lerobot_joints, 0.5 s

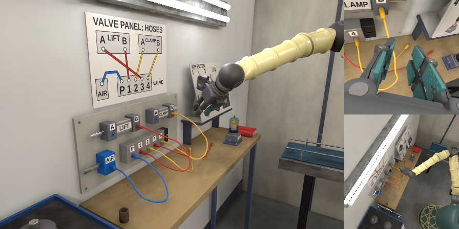R joints 139 50 42 118 64 73 100, 783 -354 257, 63 -39 -67, -53 -85 -1, 32. Torso joints 628. Camera 382 558 485, 50 -83 -24, -86 -51 0
{"j1.pos": 139.3, "j2.pos": 49.6, "j3.pos": 42.3, "j4.pos": 117.8, "j5.pos": 63.5, "j6.pos": 72.9, "j7.pos": 99.9, "grip.pos": 29, "t1.pos": 628.1}

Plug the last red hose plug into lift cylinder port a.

{"j1.pos": 137.1, "j2.pos": 53.7, "j3.pos": 34.4, "j4.pos": 118.5, "j5.pos": 50.4, "j6.pos": 81.6, "j7.pos": 113.5, "grip.pos": 29, "t1.pos": 628.1}
